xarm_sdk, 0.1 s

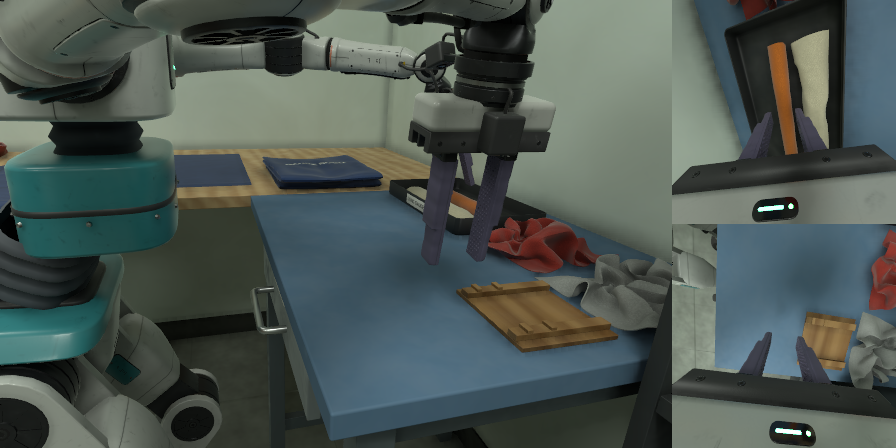R 436 -320 911, 1 14 -99, 100 -5 0, 46. L 715 99 879, 35 -2 -94, -93 4 -35, 42. Base. Camera 163 -715 1087, 30 90 -31, 95 -31 3
right.set_servo_cartesian([435.8, -320.3, 911.3, -180.0, -8.3, 87.1])
right.set_gripper_position(305)
left.set_servo_cartesian([715.0, 98.9, 878.6, -159.3, -0.2, -92.7])
left.set_gripper_position(282)
base.move(0.0, 0.0, 0.0)

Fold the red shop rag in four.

right.set_servo_cartesian([435.5, -320.0, 911.4, -180.0, -8.3, 87.1])
left.set_servo_cartesian([710.1, 98.7, 891.0, -160.0, -0.2, -92.6])
